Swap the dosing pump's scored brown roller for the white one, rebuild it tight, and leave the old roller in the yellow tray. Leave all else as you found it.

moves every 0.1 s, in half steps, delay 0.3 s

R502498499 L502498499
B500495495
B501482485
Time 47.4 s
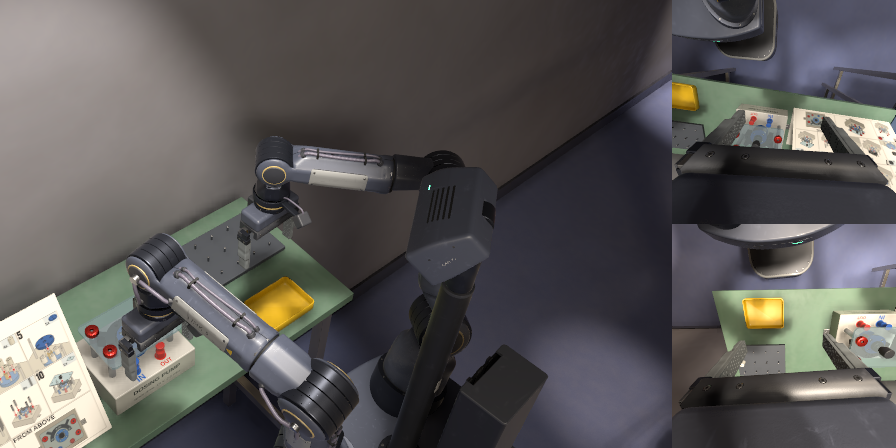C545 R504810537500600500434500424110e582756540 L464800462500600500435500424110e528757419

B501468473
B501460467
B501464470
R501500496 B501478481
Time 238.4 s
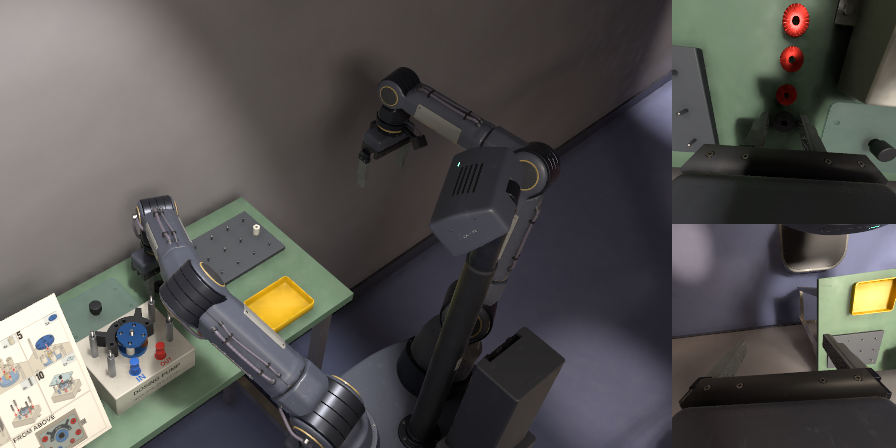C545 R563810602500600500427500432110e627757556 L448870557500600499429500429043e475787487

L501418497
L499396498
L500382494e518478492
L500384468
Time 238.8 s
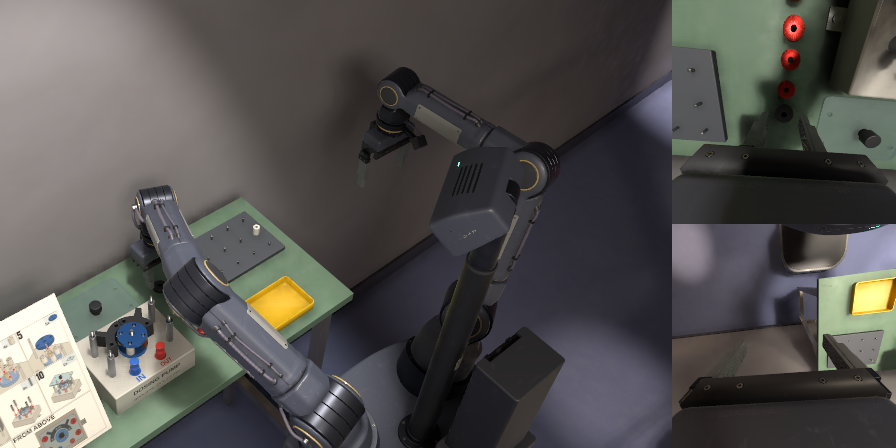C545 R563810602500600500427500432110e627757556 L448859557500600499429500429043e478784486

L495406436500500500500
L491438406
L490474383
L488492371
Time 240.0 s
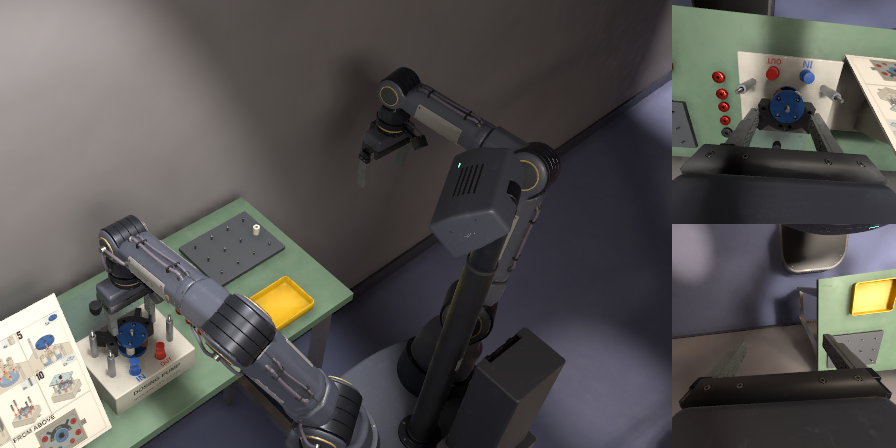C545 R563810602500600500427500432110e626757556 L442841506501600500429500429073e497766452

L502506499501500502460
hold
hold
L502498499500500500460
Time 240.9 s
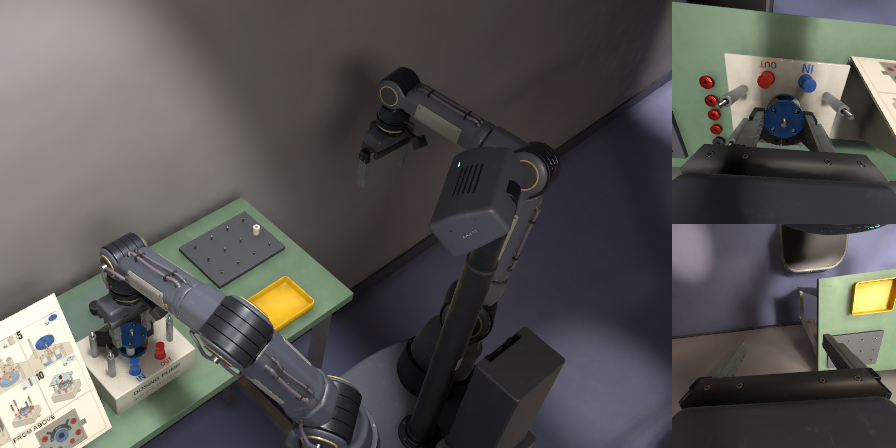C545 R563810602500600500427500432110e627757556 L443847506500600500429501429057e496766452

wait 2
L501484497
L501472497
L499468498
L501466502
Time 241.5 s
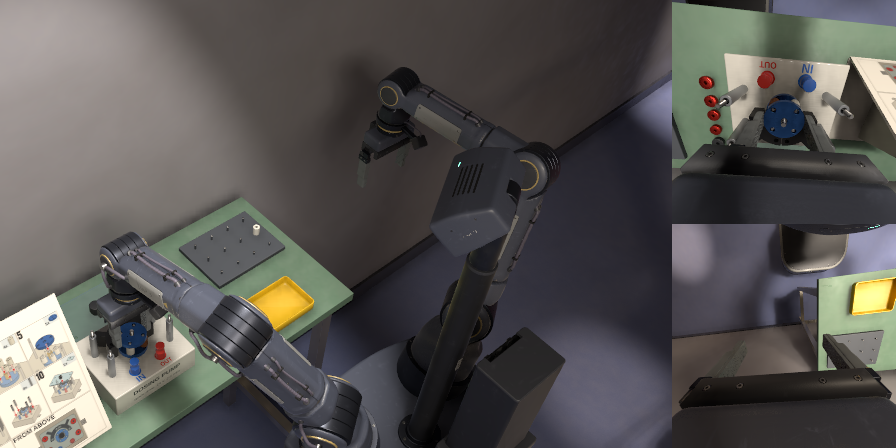C545 R563810602500600500427500432110e627757556 L443846506500600500429500429057e496766452

L500454517
L499444540
L498456575e461520534
L496476605
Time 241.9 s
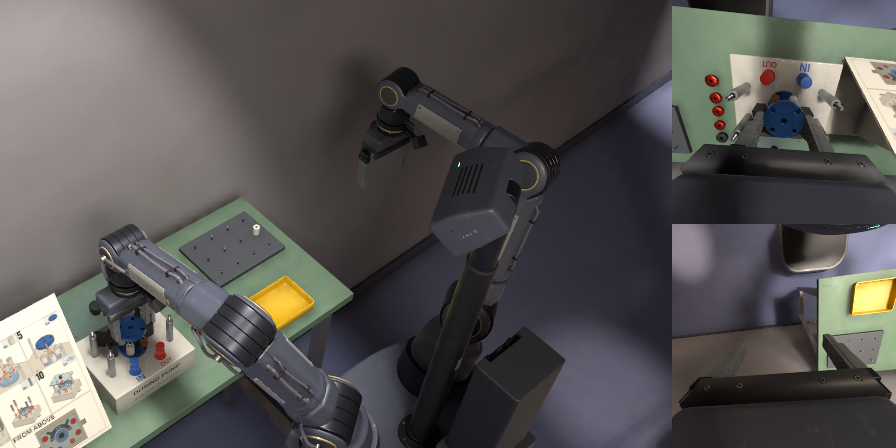C545 R563810602500600500427500432110e627757556 L442839506500600499429500429057e497765453

L495490622
L495498622
L495500622
L495500620
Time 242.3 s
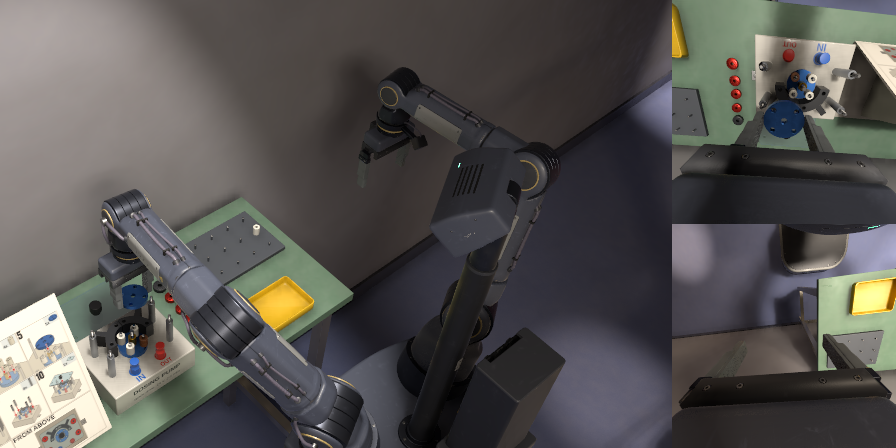C545 R563810602500600500427500432110e626757556 L441832525500600499429500429057e487771465

L495510620
L495526609
L498560585
L498594556
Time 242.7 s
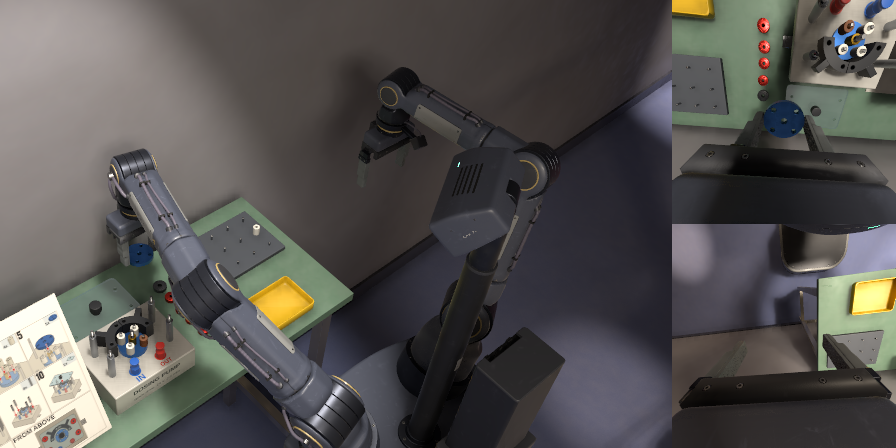C545 R563810602500600500427500432110e627757556 L440832549500600499429500429057e481779483

L498614524
L499612504e473532488
L501598496e475528488
L501576496502500499500
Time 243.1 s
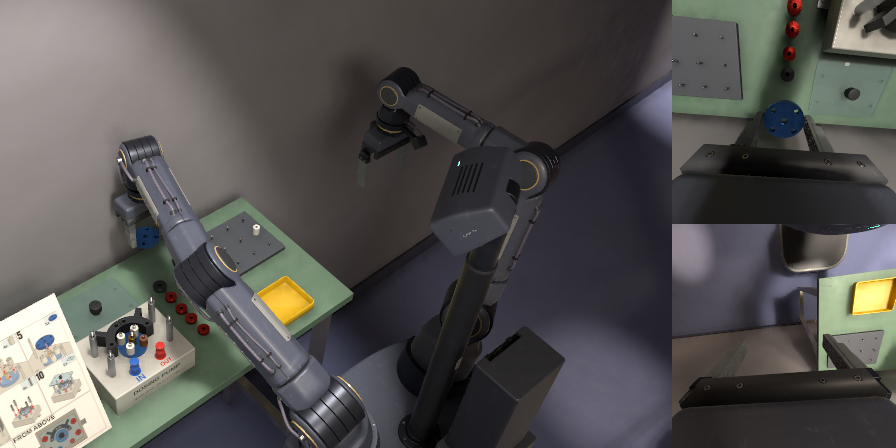C545 R563810602500600500427500432110e627757556 L439848569500600499429499429057e478792501

L503550497
L503532497
L501514497
hold
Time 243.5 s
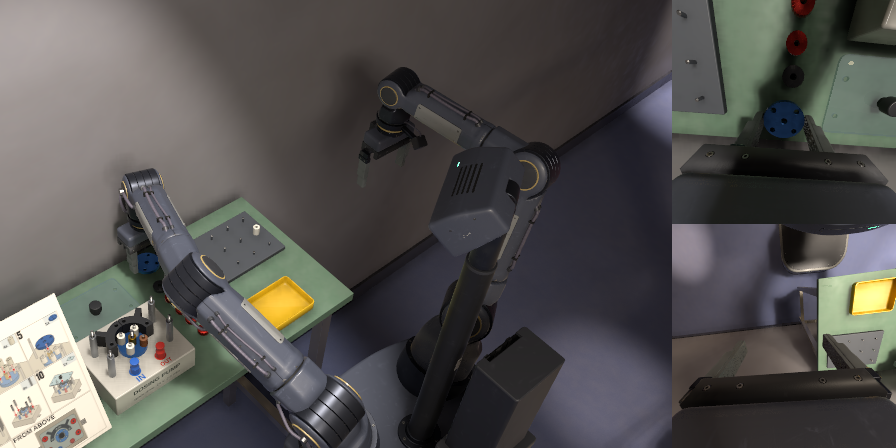C545 R563810602500600500427500432110e627757556 L439868568500600500429500429057e474797499

hold
L502498499
L502498499500500500515
hold
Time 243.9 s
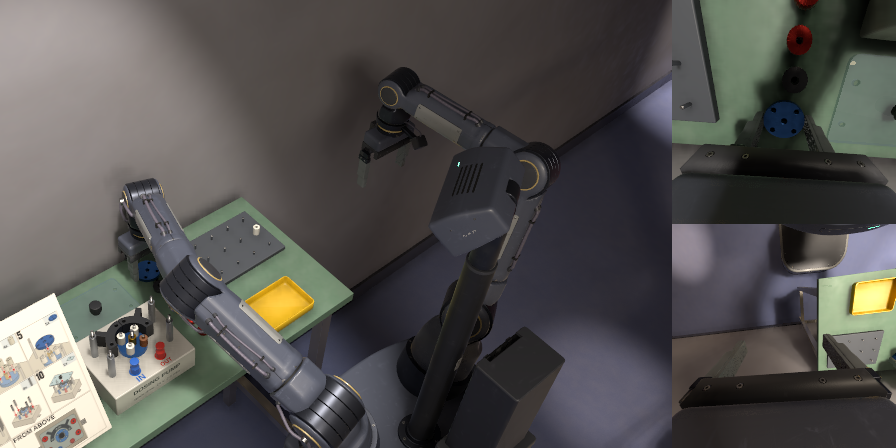C545 R563810602500600500427500432110e627757556 L439871568500600500429500429057e473798499

hold
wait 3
L501496497
L501484497
L500466500500498500460
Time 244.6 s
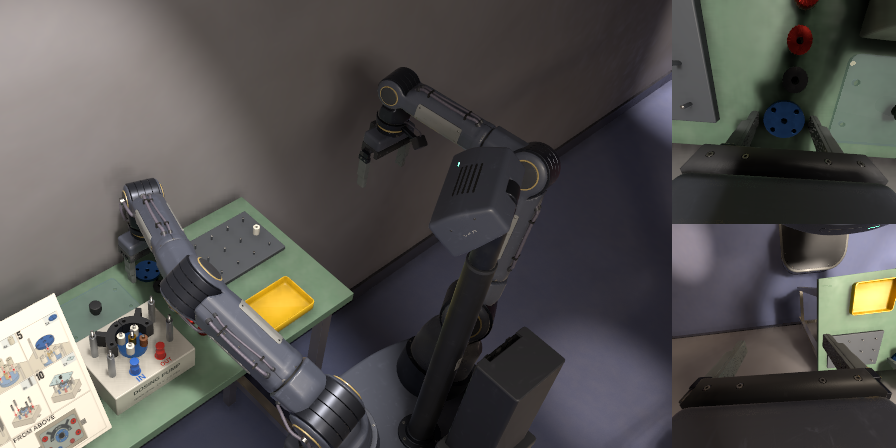C545 R563810602500600500427500432110e627757556 L439871568500600500429500429072e473798499

L500440500500492500460
L501420497500484500460
L501394497500476500460
L504380492500472500471
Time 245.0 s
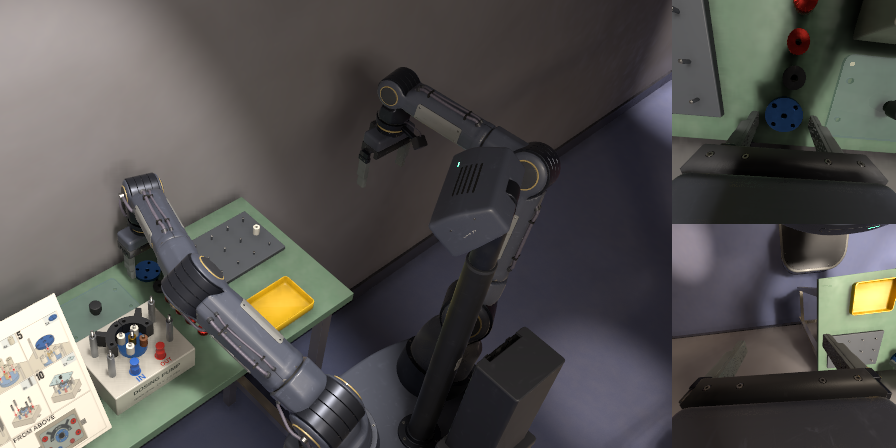C545 R563810602500600500427500432110e627757556 L439864569500600500431500427069e475796499

L507382466500470500500
L512402435500470500500
L514440404500470500500e511440409
L517476382500470500500e514440387
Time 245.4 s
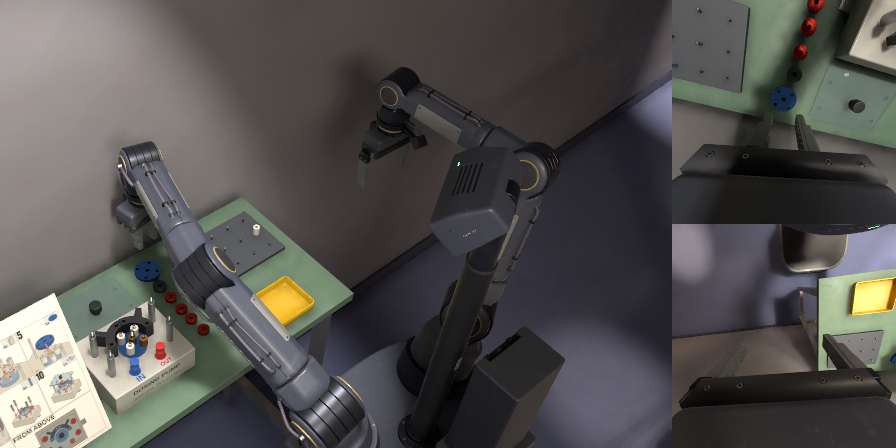C545 R563810602500600500427500432110e627757556 L440839566500600500447500415032e480788498

L518494373500472500500
L520498373499472498500
L521498370499470498500
L521502375500470500500
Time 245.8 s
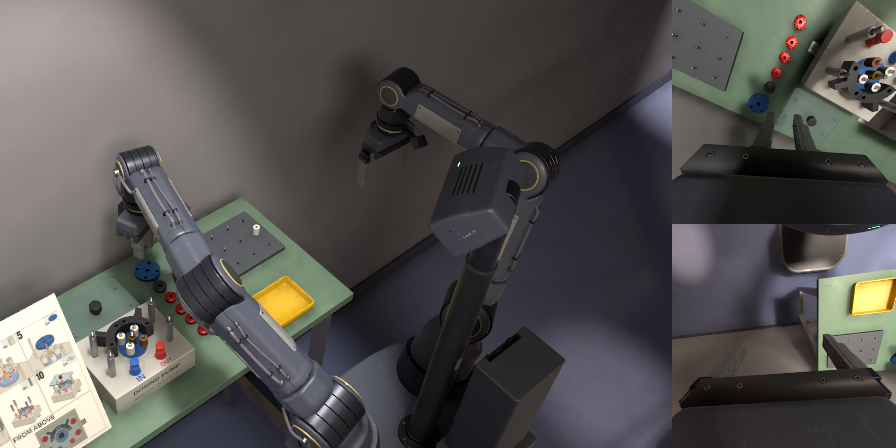C545 R563810602500600500427500432110e627757556 L443832542500600500468500405026e485774475

L517516384498472501500
L516530397497474499500
L510538435499480498500
L505538471500488500500
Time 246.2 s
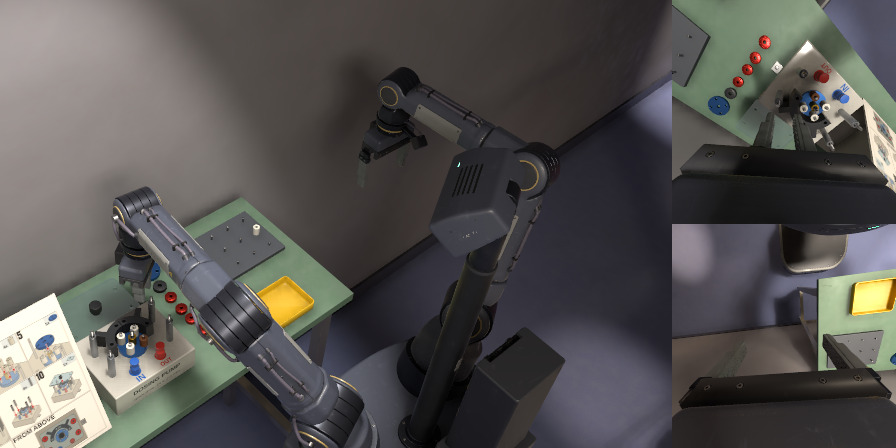C545 R563810602500600500427500432110e627757556 L446832517499600500487500401026e495766459

L503522490
L503506497500498500500
hold
hold
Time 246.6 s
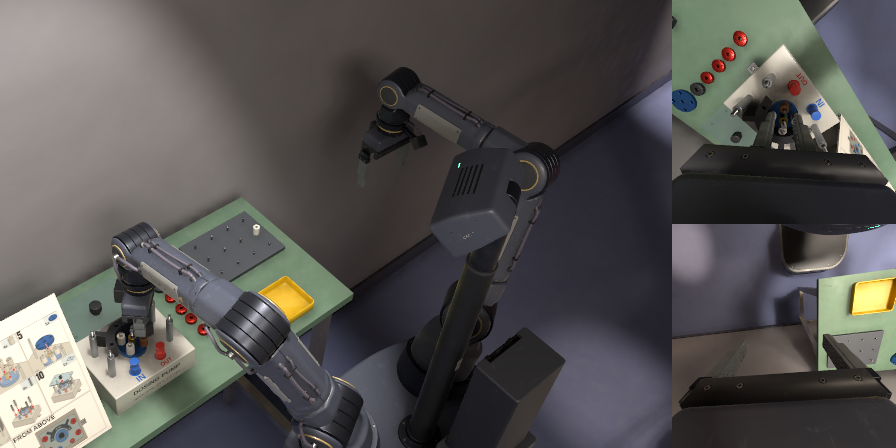C545 R563810602500600500427500432110e626757556 L448841506500600500500500400026e502763452

L502512499
L503526501
L502532499
L502530499
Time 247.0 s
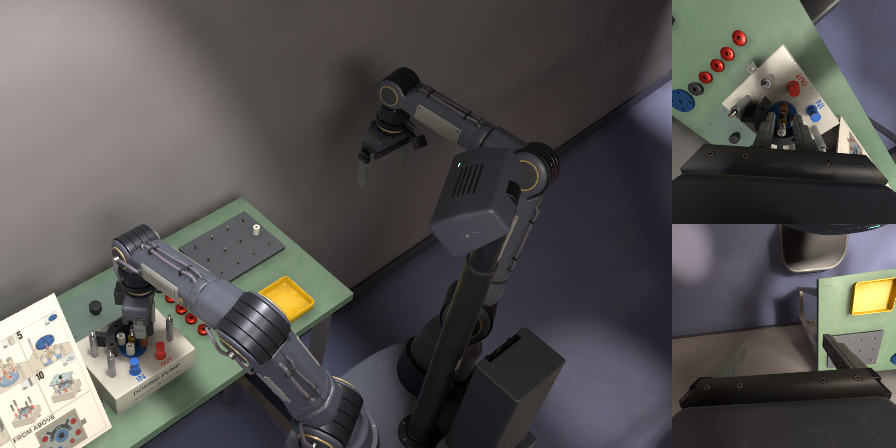C545 R563810602500600500427500432110e626757556 L448842506500600500500500400026e502763452

L502530499
L502528499
L501518497
hold
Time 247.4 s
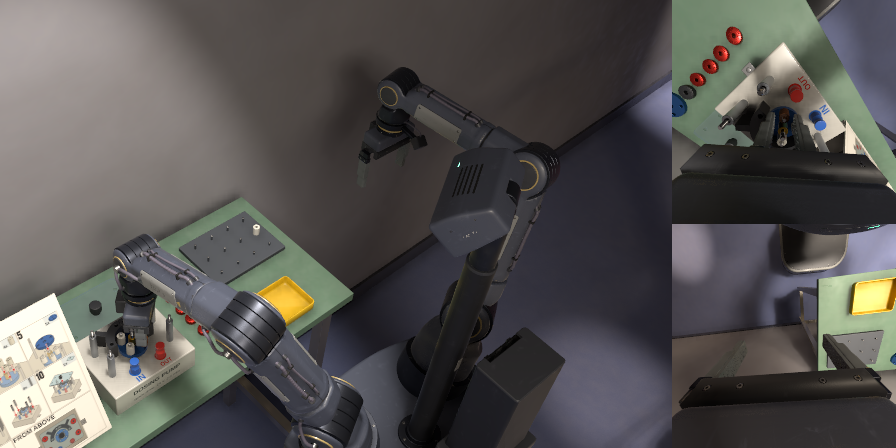C545 R563810602500600500427500432110e626757556 L448849506500600500500500400026e500764453

hold
L502496499500500500474
hold
hold
hold
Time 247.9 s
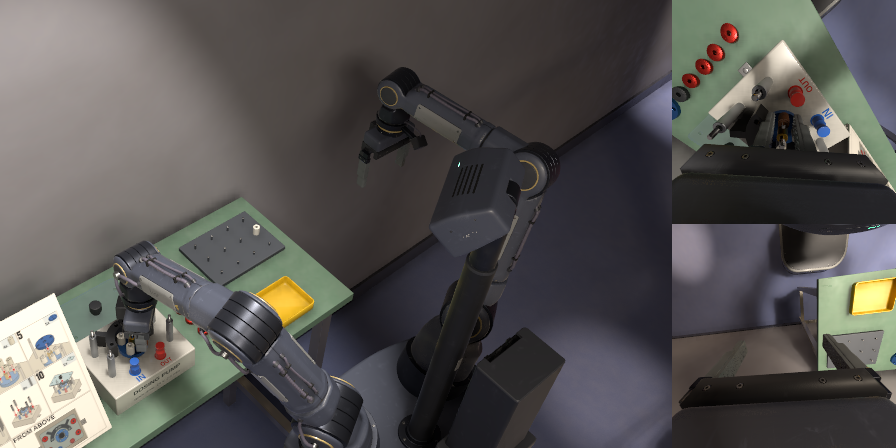C545 R563810602500600500427500432110e627757556 L448851506500600500500500400026e500764453

hold
hold
hold
hold
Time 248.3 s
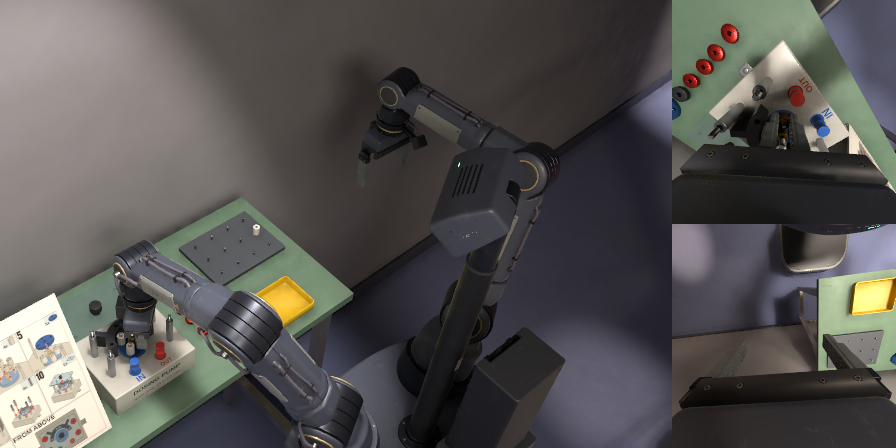C545 R563810602500600500427500432110e627757556 L448851506500600500500500400015e500764453

L502482499
L502464499
L502458499
L504456501500502500500
L513446508500508500500
L527436518500514500500
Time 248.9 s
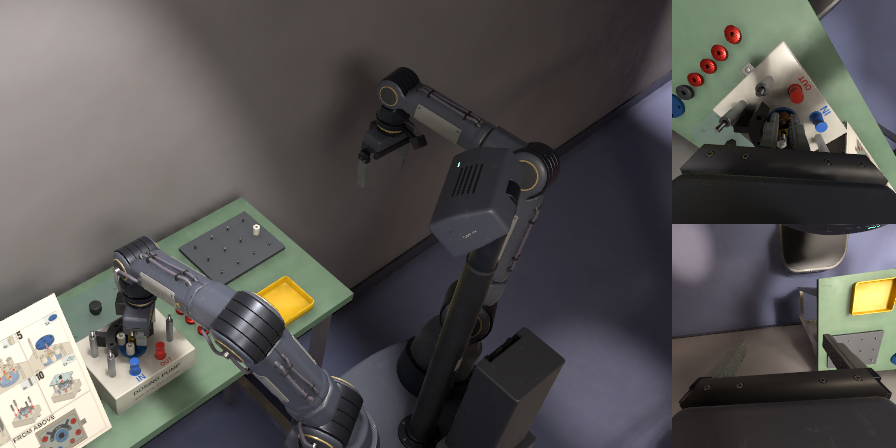C545 R563810602500600500427500432110e627757556 L448846506500600500500500400015e501763453

L557448536500520500500
L585466556500524500500
L599484566500526500500
L604494568499526498500
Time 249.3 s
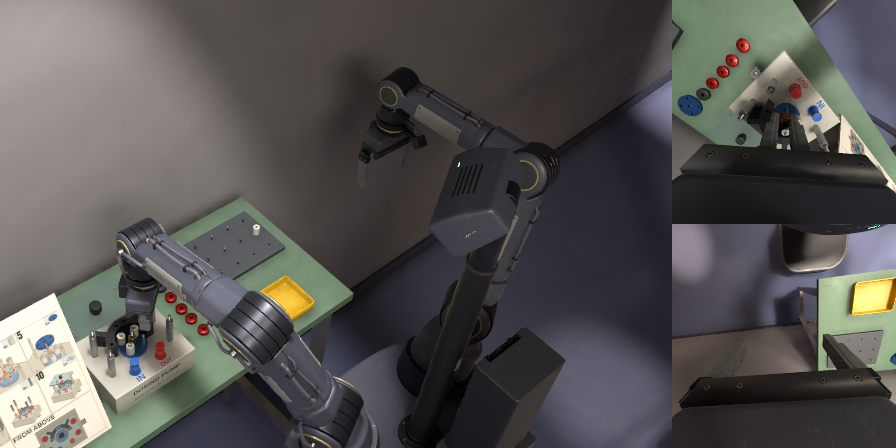C545 R563810602500600500427500432110e626757556 L452834509500600500493500400015e506761452

L604500568499526498500
L604500568500526500500e482504523
L604500568500528500500
L599500566501526497500
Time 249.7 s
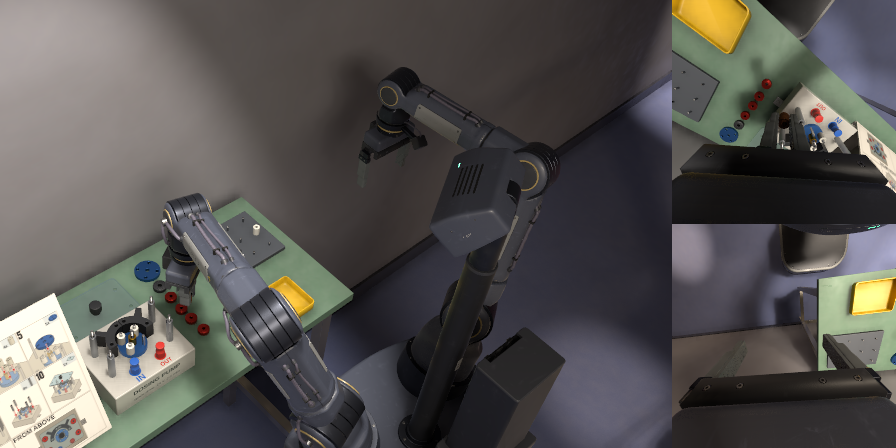C545 R563810602500600500427500432110e626757556 L474831523500600500473500404015e507760454

L602502569501526497500
L601508567502526499500
L588536559502526499500
L568568544502526499500
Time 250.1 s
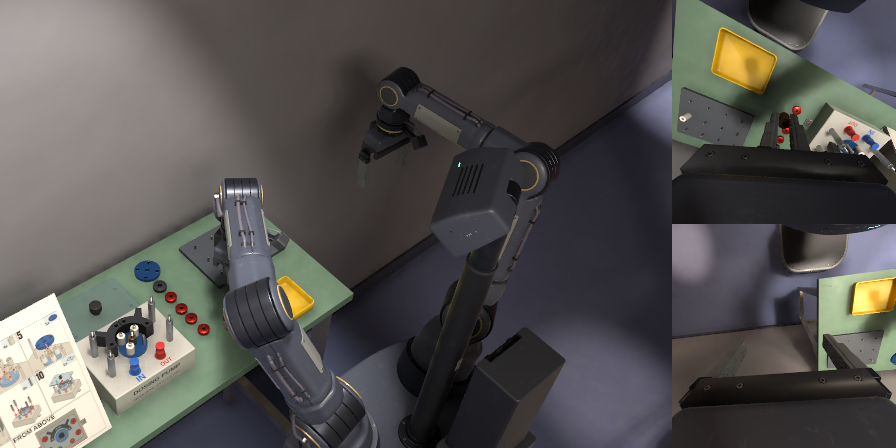C545 R563810602500600500427500432110e626757556 L496832538500600499455499411015e502762463

L540590524500524500500
L516596509500522500500e472524541
L503578501502516499500
L499550498502510499500
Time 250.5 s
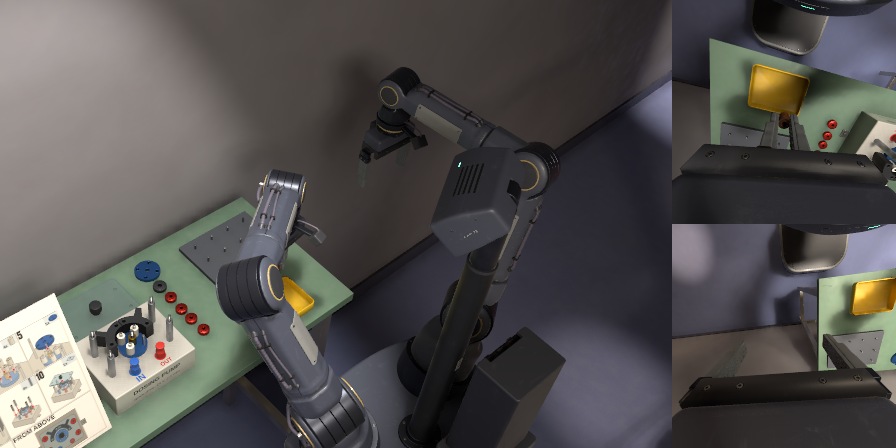C545 R563810602500600500427500432110e627757556 L513842550500600500438500422015e498765477

L501522496
L501506497500502500500
hold
hold
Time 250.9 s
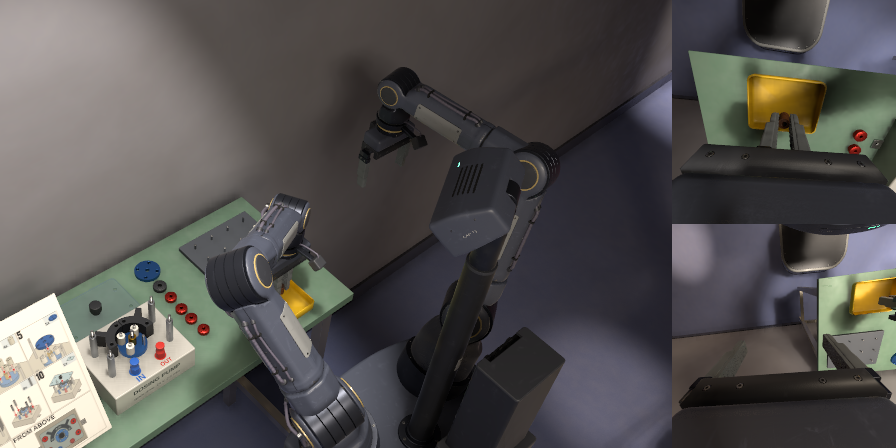C545 R563810602500600500427500432110e627757556 L514857551500600500430500429015e494768481

hold
hold
L499512498
L499526498
L501534497
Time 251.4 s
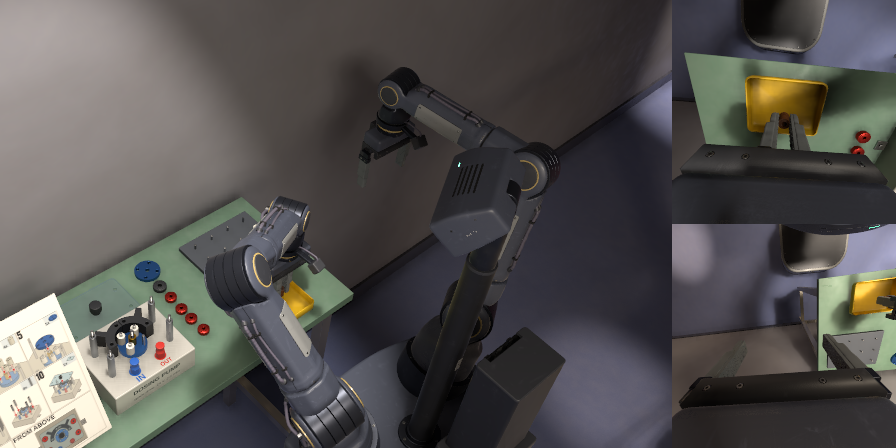C545 R563810602500600500427500432110e627757556 L514857551500600500429500429015e494768481

L501534497
L501532497
L501530497
L501518497
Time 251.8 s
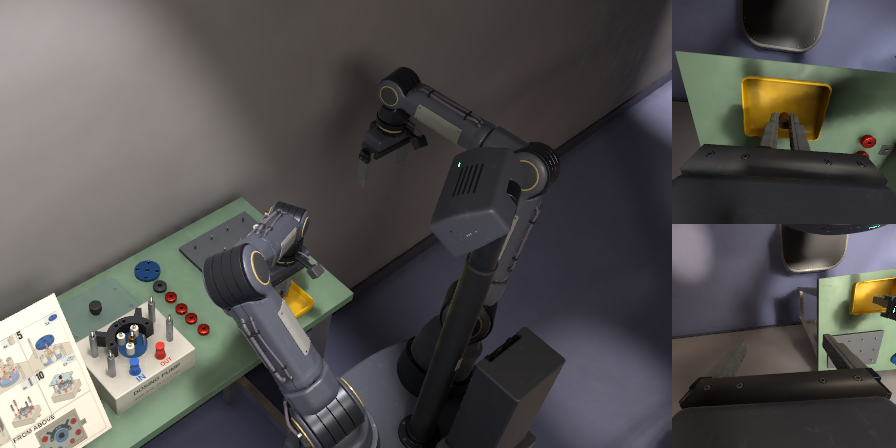C545 R563810602500600500427500432110e627757556 L514863551500600499429500429015e493770484

hold
hold
L500500500500500500518
hold
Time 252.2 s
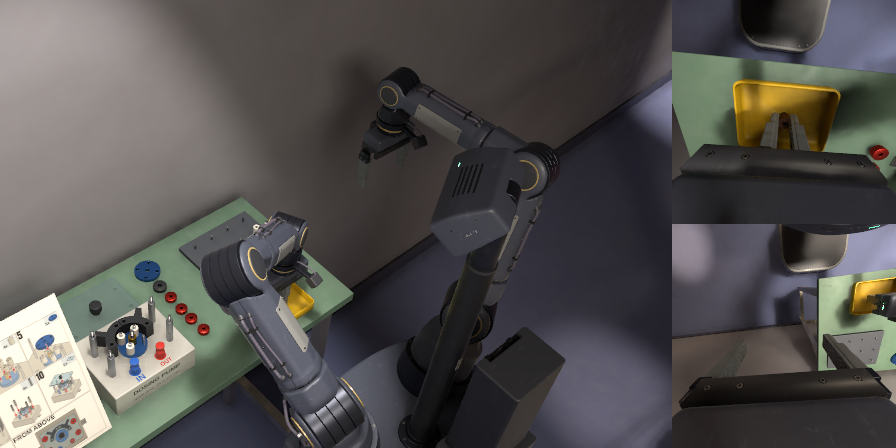C545 R563810602500600500427500432110e627757556 L514868551500600500429500429015e492771486

hold
L501500497
hold
hold
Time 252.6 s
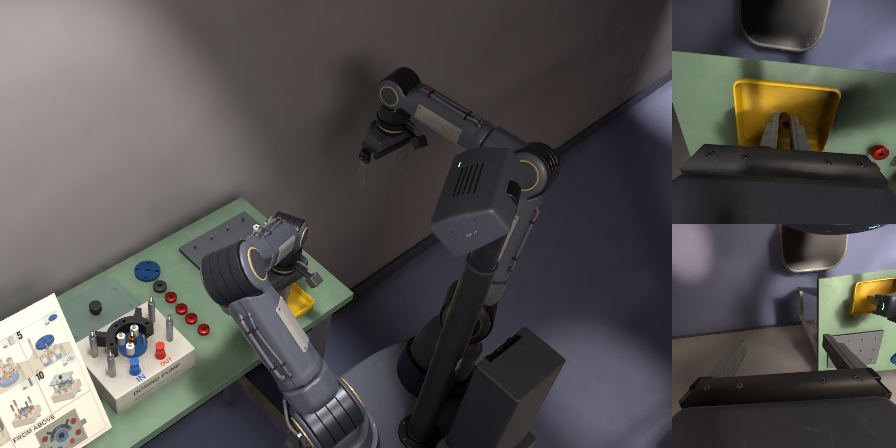C545 R563810602500600500427500432110e627757556 L514868551500600500429500429025e492771486

L500492500
L500480500
L501470497
L501468497
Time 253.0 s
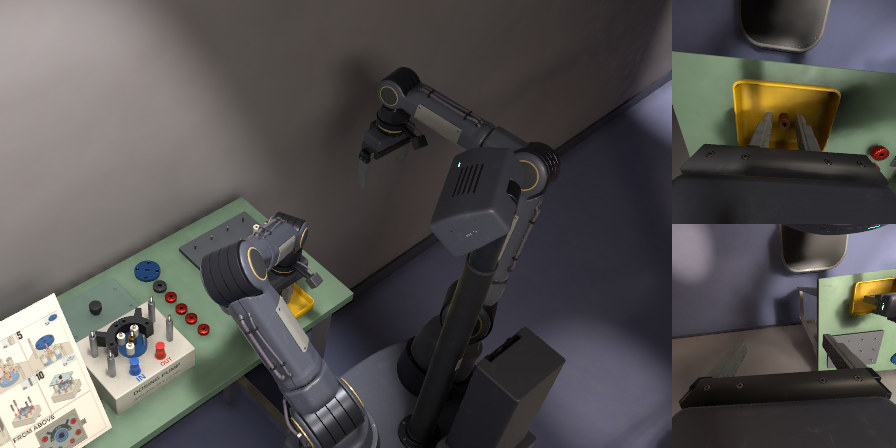C545 R563810602500600500427500432110e627757556 L514868551500600500429500429033e492771486

L498466507
L492460526
L485464554e489516531
L475478582
